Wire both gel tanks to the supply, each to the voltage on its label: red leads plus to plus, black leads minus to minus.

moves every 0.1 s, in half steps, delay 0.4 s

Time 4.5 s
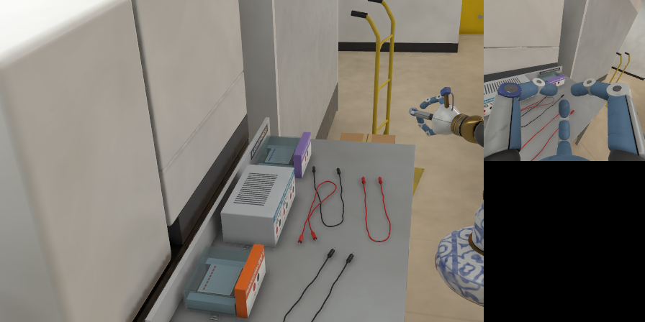C528 R614681649449507586581537545023t500480632i517510632m483509632e717668633

R486502493488506507500
R479504487479508509500e472476468
R469508482471512514500e463470458
R459512479465516518500e447466454
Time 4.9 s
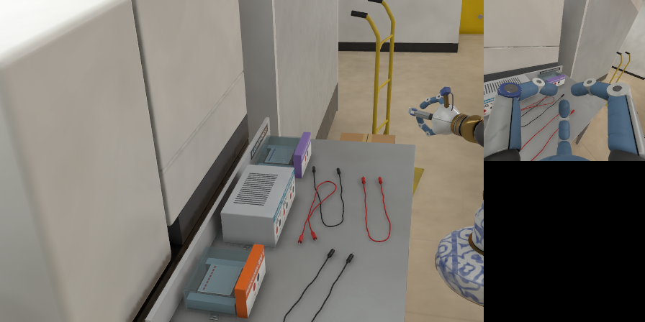C528 R614681649449508586581538544024t500480632i517510632m483510632e717668633

R447520477459520521500e433464454
R438530472452526525500e417464451
R428542467446532527500e403466454
R418554467442540530500e388472461
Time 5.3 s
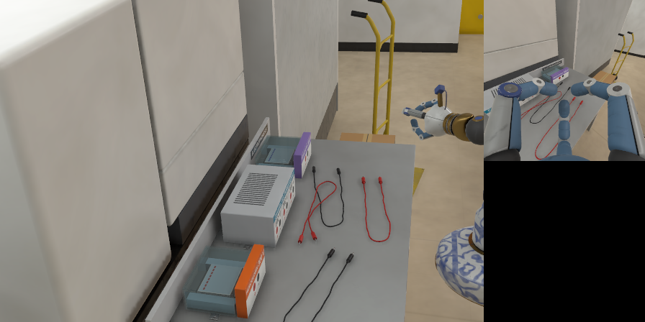C528 R609682646455519587580552530024t500480632i517510632m483510632e711663627

R410566468438546532500e378480470
R404576470434554532500e369490484
R399586473432562532500
R395592477432570530500
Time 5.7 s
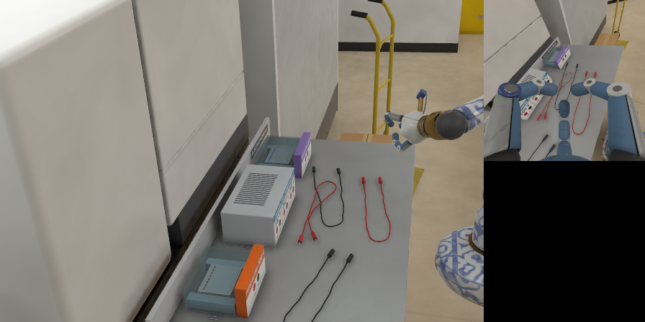C528 R597689640467541585572570495024t500480632i517510632m483510632e693655617

R395594481432578528500e364528529
R397592487432584526500e373540550
R400586500432586522500e386548561
R403578506435586516500e399556568
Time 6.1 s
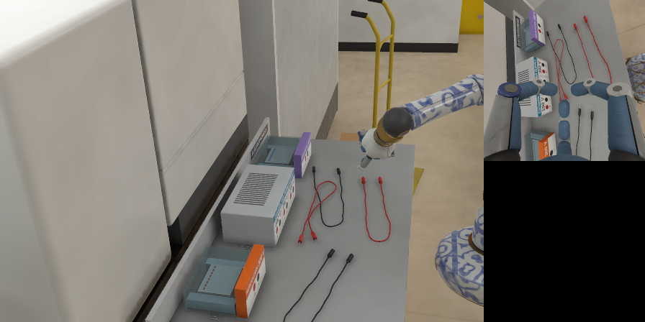C528 R574709632488576564532564430024t500480632i517510632m483510632e663653613

R409568516437586512500e415562575
R416556525441582508500e433566576
R426546533446576505500e447564573
R435538538452570501500e460560568
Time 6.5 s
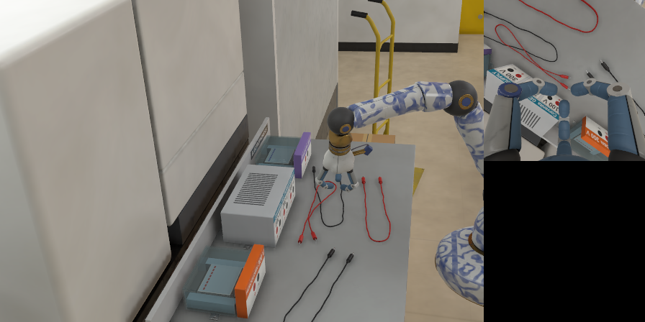C528 R554728629501596528475527407024t500480632i517510632m483510632e634661622

R445530541458562499500e472556562
R457520539464548500500e483548551
R468514534472538500500e489536539
R478510527480528499500e494526530
